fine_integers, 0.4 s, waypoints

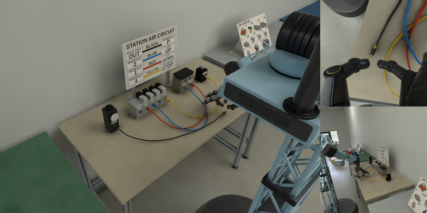R 427 -230 57, 10 -14 -99, 91 42 3, 17, tips 0 -22 158, 30 125 156, 0 19 160, -30 125 157. Base. Camera -213 828 1008, 59 -50 -63, -65 -76 0
42737,-23030,5694,16133,25074,-1010,1713,0,-2150,15802,3034,12516,15636,0,1893,15969,-3034,12480,15675,0,0,0

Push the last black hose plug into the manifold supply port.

42620,-21989,1552,15855,25035,-578,2076,0,-2349,15802,3034,12555,15597,0,2090,16068,-3034,12506,15675,-3,0,1
